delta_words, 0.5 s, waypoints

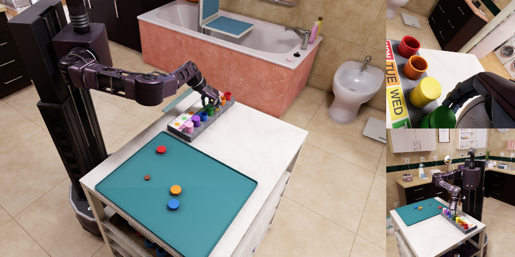R 87 745 970, 1 100 -1, 100 -1 -4, 30, tips 12 14 104, 20 57 105, 6 57 105, -8 34 48, -18 34 44. Base. Camera 823, 1 67 74, 100 -1 0

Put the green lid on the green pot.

R right 2 down 3 near 1 tipaway 0 close 15t502512498i499494498m499494498r500501499l500501499 B500500500
